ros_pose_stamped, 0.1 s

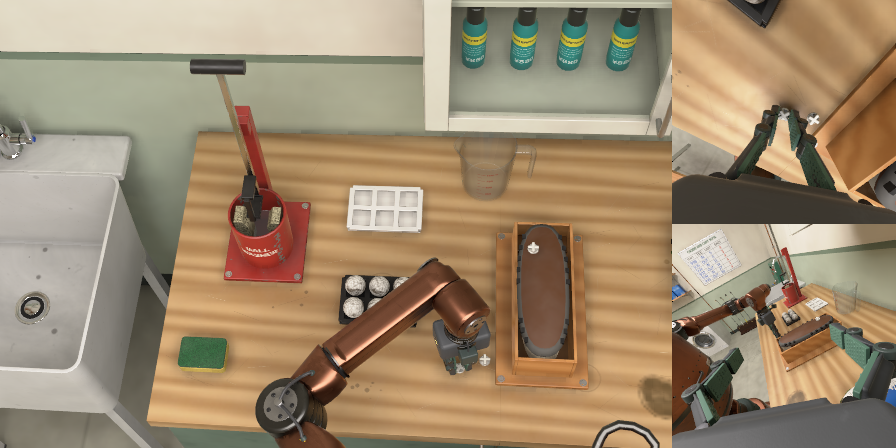R 582 -263 332, 15 94 -30, 97 -21 -15, 138. L 541 181 32, 0 -1 -100, 33 -94 1, 19. Camera -155 210 1872, 47 11 -87, 8 -99 -9
right_pose: {position: {x: 0.5817, y: -0.2632, z: 0.3319}, orientation: {x: -0.652, y: -0.472, z: -0.421, w: 0.418}}
right_gripper: {position: 0.1380}
left_pose: {position: {x: 0.5409, y: 0.1813, z: 0.0318}, orientation: {x: 0.986, y: 0.169, z: 0.000, w: 0.003}}
left_gripper: {position: 0.0188}

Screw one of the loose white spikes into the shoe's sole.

right_pose: {position: {x: 0.5815, y: -0.2633, z: 0.3321}, orientation: {x: -0.652, y: -0.472, z: -0.421, w: 0.418}}
left_pose: {position: {x: 0.5419, y: 0.1765, z: 0.0693}, orientation: {x: 0.975, y: 0.223, z: 0.020, w: 0.014}}
left_gripper: {position: 0.0002}
